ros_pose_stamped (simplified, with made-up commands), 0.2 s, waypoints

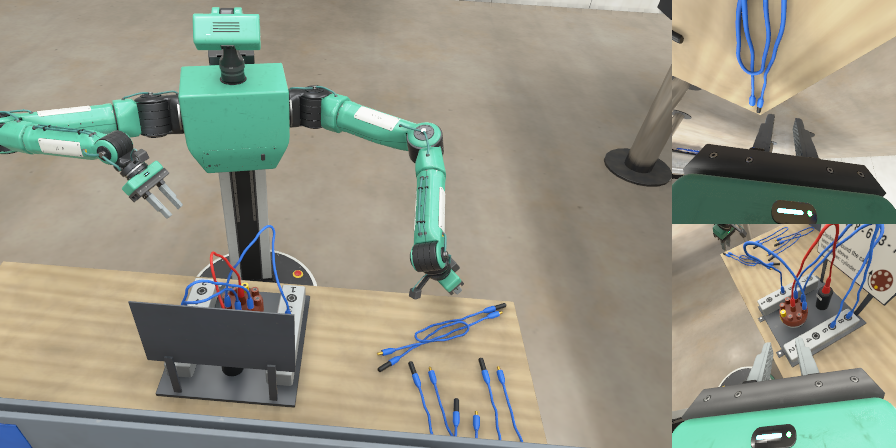R 466 -185 312, 43 60 -67, 81 -59 0, 34. L 666 558 118, -20 55 -81, -94 -33 1, 28. Base. Camera 1588 13 1219, -73 16 -66, 18 98 4
right_pose: {position: {x: 0.4657, y: -0.1849, z: 0.3119}, orientation: {x: -0.815, y: -0.415, z: -0.359, w: 0.184}}
right_gripper: {position: 0.0338}
left_pose: {position: {x: 0.6655, y: 0.5581, z: 0.1182}, orientation: {x: -0.776, y: 0.551, z: 0.251, w: 0.173}}
left_gripper: {position: 0.0283}
base: {forward: 0.0000, left: 0.0000, turn_left: 0.000}

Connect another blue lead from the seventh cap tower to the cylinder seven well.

right_pose: {position: {x: 0.4658, y: -0.1850, z: 0.3116}, orientation: {x: -0.815, y: -0.415, z: -0.359, w: 0.184}}
left_pose: {position: {x: 0.6697, y: 0.6125, z: 0.0998}, orientation: {x: -0.736, y: 0.555, z: 0.309, w: 0.233}}
base: {forward: -0.0001, left: 0.0000, turn_left: 0.000}
